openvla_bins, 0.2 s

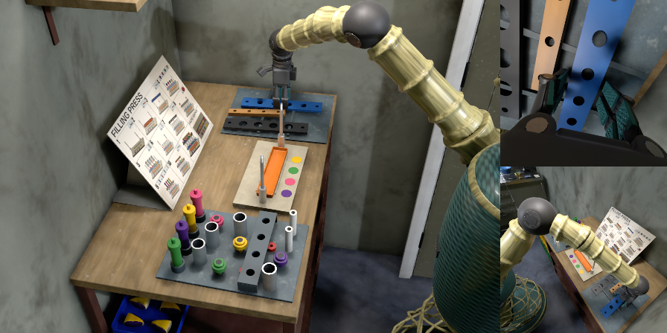R 112 -234 1929, 3 75 66, 16 -65 74, 62. Camera 1140, -3 -75 -66

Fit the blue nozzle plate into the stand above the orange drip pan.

128 130 130 128 128 128 140
